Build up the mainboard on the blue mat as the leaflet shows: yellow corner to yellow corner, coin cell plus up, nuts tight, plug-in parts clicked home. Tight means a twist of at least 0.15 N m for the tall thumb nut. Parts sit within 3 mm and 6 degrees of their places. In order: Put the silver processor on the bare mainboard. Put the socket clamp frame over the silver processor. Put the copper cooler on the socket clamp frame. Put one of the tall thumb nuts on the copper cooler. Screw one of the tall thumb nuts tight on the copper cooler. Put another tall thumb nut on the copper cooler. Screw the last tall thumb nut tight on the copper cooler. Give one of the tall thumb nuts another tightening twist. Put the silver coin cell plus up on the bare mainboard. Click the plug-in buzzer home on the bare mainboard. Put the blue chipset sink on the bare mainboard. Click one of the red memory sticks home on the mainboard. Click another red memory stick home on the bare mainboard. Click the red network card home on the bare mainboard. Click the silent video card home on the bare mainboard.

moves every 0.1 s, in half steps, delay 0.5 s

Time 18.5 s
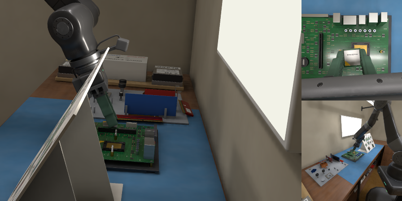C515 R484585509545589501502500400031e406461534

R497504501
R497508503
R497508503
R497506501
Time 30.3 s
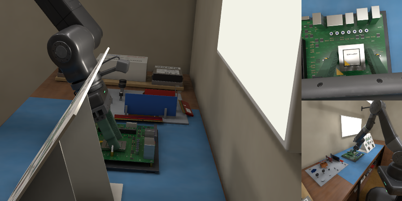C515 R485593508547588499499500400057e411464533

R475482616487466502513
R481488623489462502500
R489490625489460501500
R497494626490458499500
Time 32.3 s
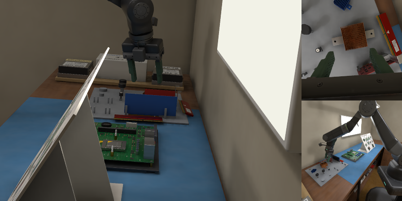C515 R503582616513594530596496473070e418477578

hold
hold
hold
R500498500
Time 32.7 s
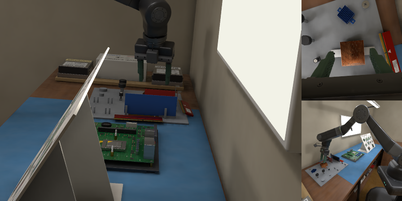C515 R506583620507594533598500480070e423482580

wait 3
R498518499
R498536499
R498546499
R498542499
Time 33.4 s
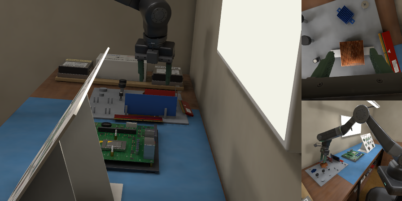C515 R506583620507594533598500480070e423482580

R498534499
R498522499
hold
R498502499
R498498499
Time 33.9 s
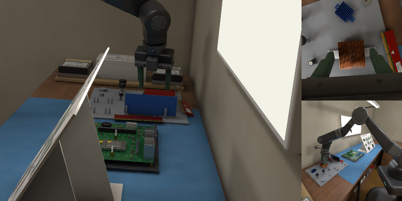C515 R506591620507594533598500480070e426486581

hold
R498498499500500500473
hold
hold
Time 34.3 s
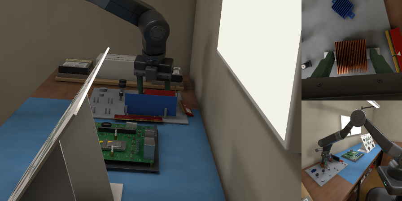C515 R506595620507594533598500480070e427487582

hold
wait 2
R498470499
R499436497
R496400486500504500500
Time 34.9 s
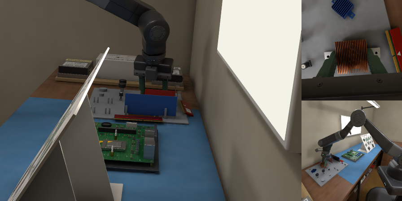C515 R506595620507594533598500480056e427487582

R491388465497512501500
R485406433497522503500
R481438407495532502500
R478466385494540504500
R473482375494546504500
R471492368495548502500
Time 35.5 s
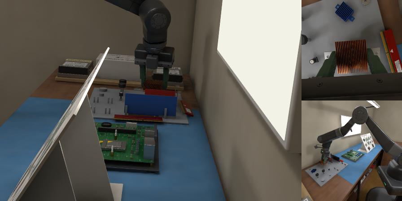C515 R506581618507594533597500478056e420478578

R472494366496546501500
R472496366496546501500
R471496368496548501500
R471498368498548499500
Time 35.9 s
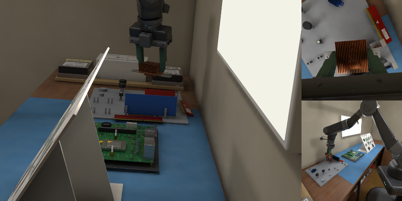C515 R502569596512596527588502453056e412467567

R471498368499548497500
R474502366499548496500
R473504368500548494500
R471510368500546494500
